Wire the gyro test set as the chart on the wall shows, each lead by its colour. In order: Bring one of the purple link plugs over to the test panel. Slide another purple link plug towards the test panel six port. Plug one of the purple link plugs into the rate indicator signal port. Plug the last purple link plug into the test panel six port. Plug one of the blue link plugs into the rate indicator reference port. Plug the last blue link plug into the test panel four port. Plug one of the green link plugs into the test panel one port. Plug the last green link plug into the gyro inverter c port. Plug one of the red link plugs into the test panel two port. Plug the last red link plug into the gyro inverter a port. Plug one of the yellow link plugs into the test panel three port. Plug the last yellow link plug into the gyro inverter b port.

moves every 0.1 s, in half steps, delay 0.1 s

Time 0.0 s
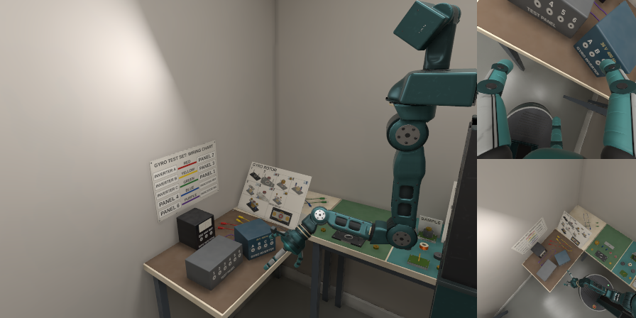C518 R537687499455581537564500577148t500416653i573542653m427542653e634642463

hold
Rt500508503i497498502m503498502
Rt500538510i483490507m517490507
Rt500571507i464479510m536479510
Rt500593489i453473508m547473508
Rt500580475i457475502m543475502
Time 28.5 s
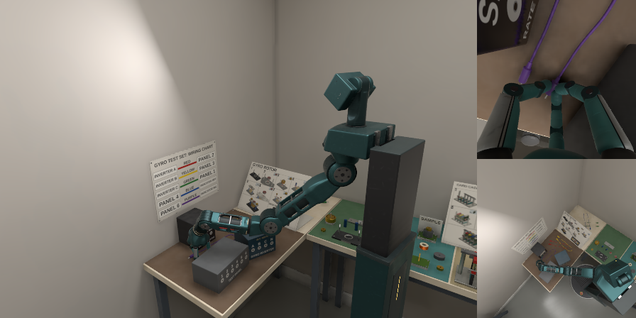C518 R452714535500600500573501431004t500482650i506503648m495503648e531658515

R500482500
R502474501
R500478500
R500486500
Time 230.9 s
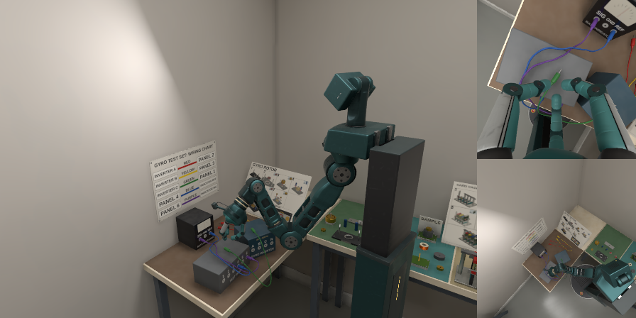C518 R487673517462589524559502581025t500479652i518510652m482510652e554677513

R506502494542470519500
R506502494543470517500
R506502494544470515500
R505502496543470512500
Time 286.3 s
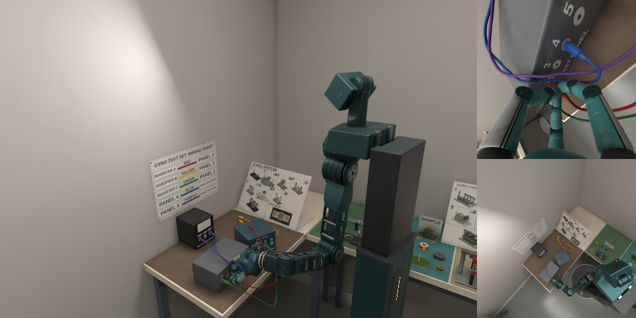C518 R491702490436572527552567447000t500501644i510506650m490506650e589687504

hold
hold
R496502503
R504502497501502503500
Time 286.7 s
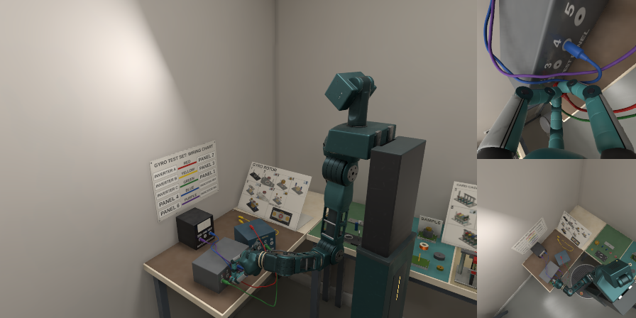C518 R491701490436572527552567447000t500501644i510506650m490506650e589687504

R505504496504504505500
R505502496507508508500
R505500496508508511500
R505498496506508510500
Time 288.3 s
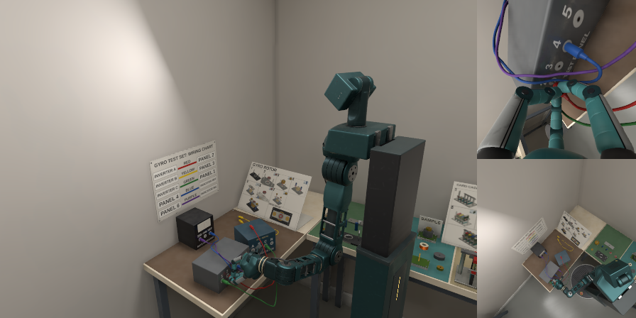C518 R490701491433565535543573447000t500501644i510506650m490506650e587687502

hold
R494500503
R492502507499500502500
R490502510495500504500
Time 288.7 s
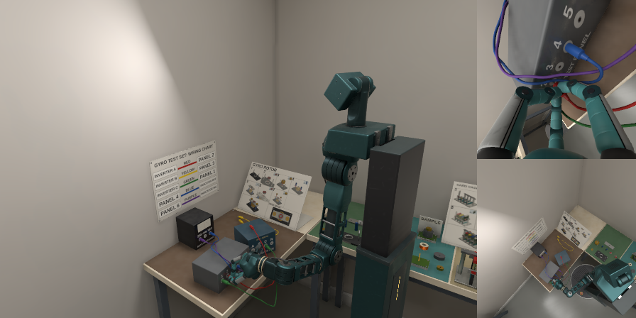C518 R490701491433565535543573447000t500501644i510506650m490506650e587687502

R487502511492500507500
R487502511488500509500
R486504513484500512500
R486504513483500514500
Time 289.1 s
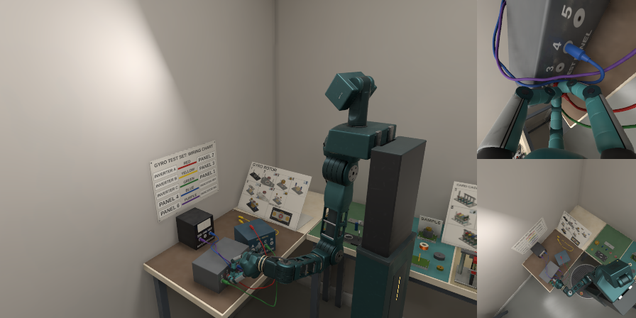C518 R489701492429564529539571441000t500502644i510506650m490506650e589687504

R486506513481502514500
R489506512481502514500
R490504510482500513500
R488504509488500509500
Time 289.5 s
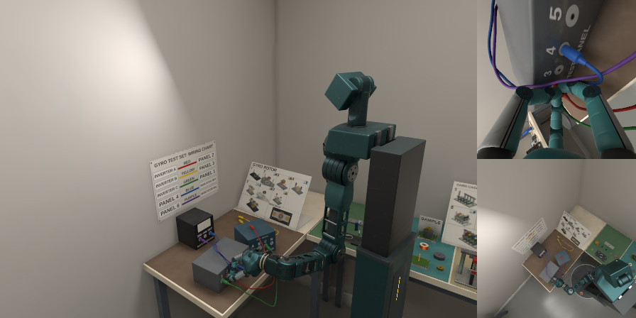C518 R489701493423560521533566432000t500502644i510506650m490506650e592687506

hold
R487504507
hold
R488504505
R495502502
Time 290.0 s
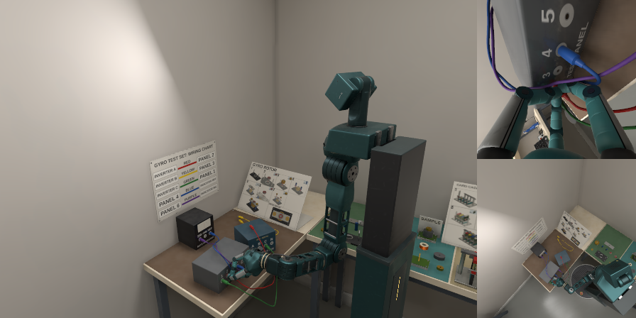C518 R489702493422559520532565431000t500502644i510506650m490506650e593687507

R501500498
R504500497t500507496i472484478m527484479
Rt500493504i490494494m510494494
Rt500483508i503502501m497502501
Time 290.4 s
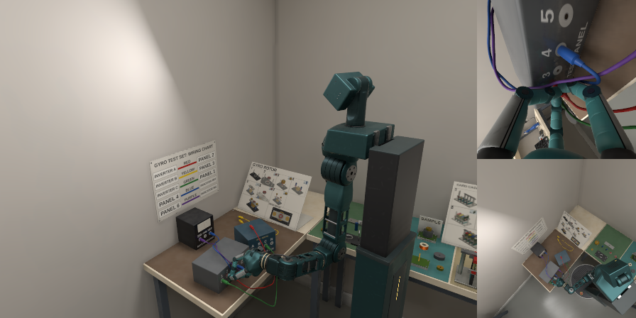C518 R489701493422559520531565430000t500500645i510506651m490506650e593687507

Rt500482508i505503502m495503502
Rt500486506i506503502m494503502
Rt500490503i506504502m494503502
R503498499t500490503i505503501m497502501
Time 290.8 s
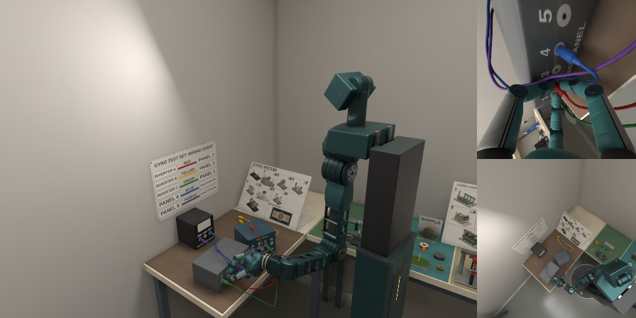C518 R490702492422559520531565431016t500487651i515509653m484509652e593687507

R506496497t500489503i505503500
R512494495t500490503
R517492494t500491502i504502500m499501500
R523492487t500493501
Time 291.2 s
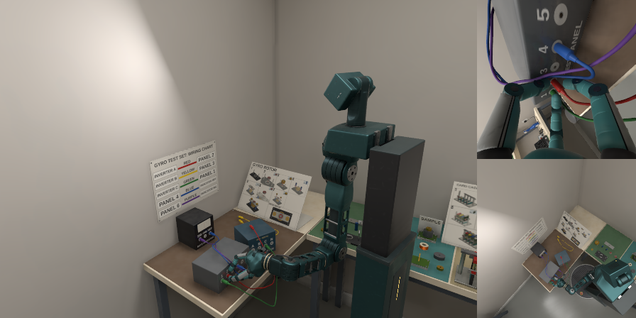C518 R492701491422559520531565430027t500476654i519511653m483510653e594687508

R528492481
R530484475t500502499
R525476475t500505498i499499499m502499499
R514482483t500509497i492496497m508495497
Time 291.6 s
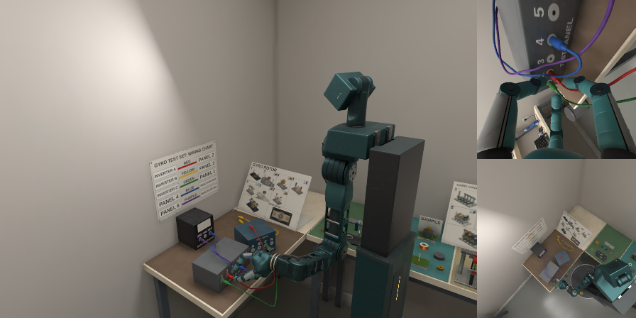C518 R498697486422559520531565430028t500476653i520512652m483510652e595687508

Rt500504500i498499500m499500500
Rt500504499i496497498m504497498
Rt500499501i502501501m495503501
R500496500
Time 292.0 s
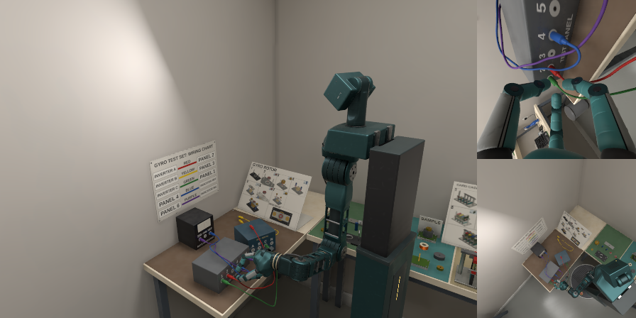C518 R498696486422559520531565430022t500480652i517510651m484509651e594687508

R505476498
R511452497
R516432504502504496500
R522424519506508494500
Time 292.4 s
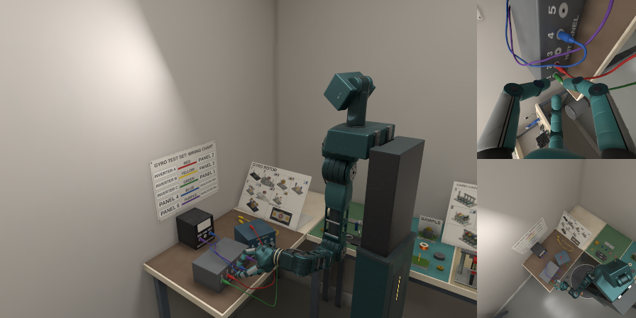C518 R501688486422560521531565431026t500479653i518511652m482511652e593687507

R525428541508516490500
R527440563510522485500
R525460582512526482500
R522478592514530478500
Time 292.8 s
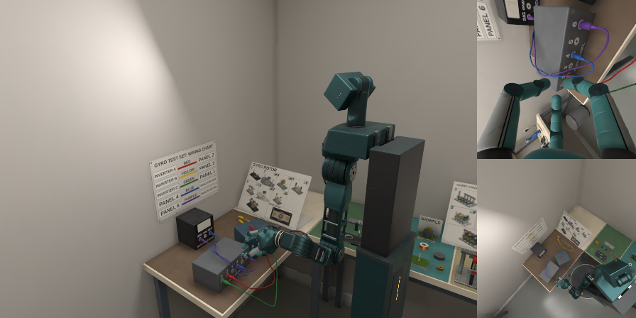C518 R506675498433565536528567431026t500479653i518511652m481511652e589687503

R520486596515532476500
R518490596517534477500
R517492598517532477500
R517492598517530477500
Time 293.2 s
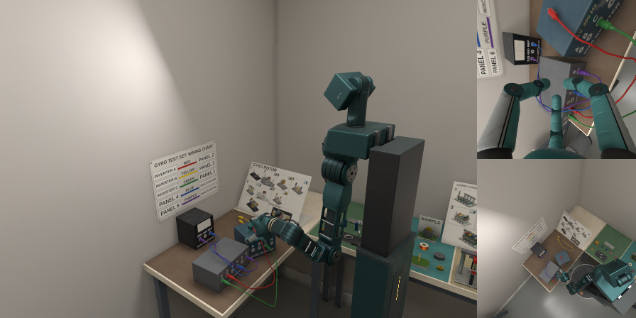C518 R512673522458570558523570433026t500479653i518511652m481511652e585686502

R518494596513528480500
R516498591511524483500
R511508579508518489500
R507518566508512493500
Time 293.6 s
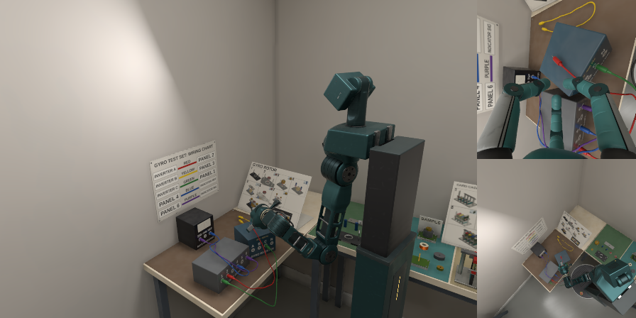C518 R515673539475569568521572434026t500479653i518511652m481511652e583686504

R503528545
R500530525
R499520511500500500500
hold
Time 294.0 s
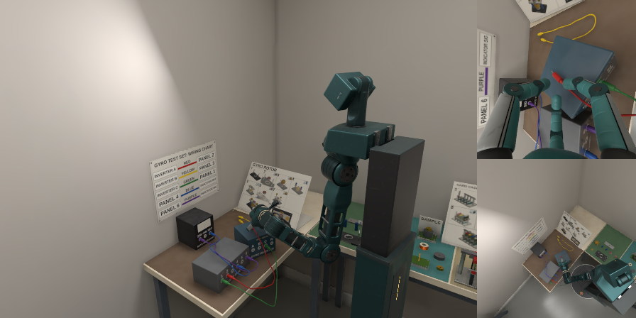C518 R516678546478568570520573435026t500479653i518511652m481511652e586687506

hold
hold
hold
R495504513
R489510528500498500500
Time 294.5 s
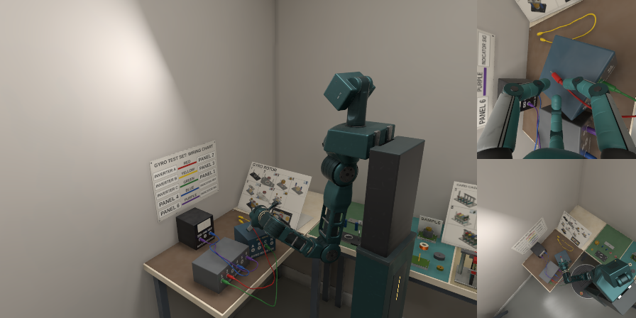C518 R515679548478568570521573435026t500479653i518511652m481511652e586687506

R488512534
R489512533500498500500
R492514523
R495516513
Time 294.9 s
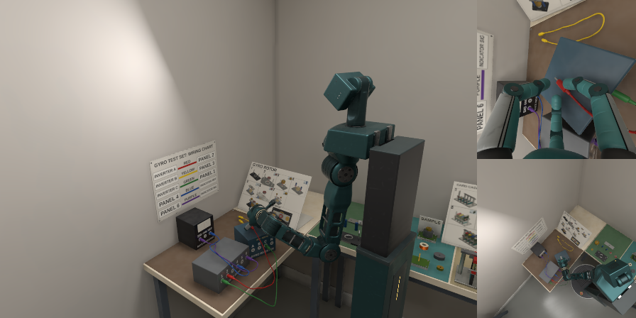C518 R513681553477568569522573435026t500479653i518511652m481511652e587687507

R497514505
R499510502t500501500i499499500m501499500
R500508500t500504499i497498499m504498499
R500508500t500502500i499499500m501499500
